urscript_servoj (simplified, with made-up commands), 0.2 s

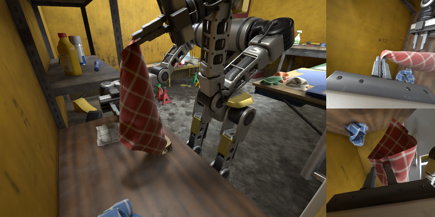R joints 47 -6 -6 45 84 -81 -87, 565 61 1015, 1 99 -10, -100 1 0, 26. L joints 49 -8 4 122 13 -108 89, 529 154 1250, 85 -32 -42, -44 -2 -90, 2. Torso joints 483. Base. Camera 685 517 1269, -46 -76 -46, -85 52 -2
right: servoj([0.8127, -0.1066, -0.1015, 0.7843, 1.4642, -1.4204, -1.5198])
right: rq_move(195)
left: servoj([0.8558, -0.1317, 0.0666, 2.1328, 0.2205, -1.8861, 1.5609])
left: rq_move(249)
set_torso([0.483])
set_base([0.000, 0.000, 0.0000])

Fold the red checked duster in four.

right: servoj([0.8138, -0.1255, -0.1081, 0.7722, 1.4560, -1.4002, -1.5266])
left: rq_move(255)
